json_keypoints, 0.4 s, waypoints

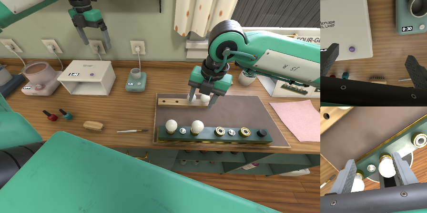R 442 -24 1034, 0 0 -100, -14 -99 0, 60. L 556 468 1119, 0 0 -100, 0 -100 0, 110. Base. Camera 127 26 1368, 58 20 -79, 32 -95 0
{"right": {"points": [442.0, -23.7, 1154.3, 447.8, 15.7, 1034.2, 436.7, -63.5, 1034.3]}, "left": {"points": [556.3, 468.2, 1238.9, 556.0, 403.1, 1119.0, 556.0, 533.1, 1118.8]}, "base": [0.0, 0.0, 0.000]}

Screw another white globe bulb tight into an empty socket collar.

{"right": {"points": [499.5, -6.8, 1154.5, 473.9, 22.6, 1034.2, 526.7, -37.4, 1034.9]}, "left": {"points": [555.9, 468.5, 1239.0, 555.6, 403.4, 1119.0, 555.6, 533.4, 1119.0]}}
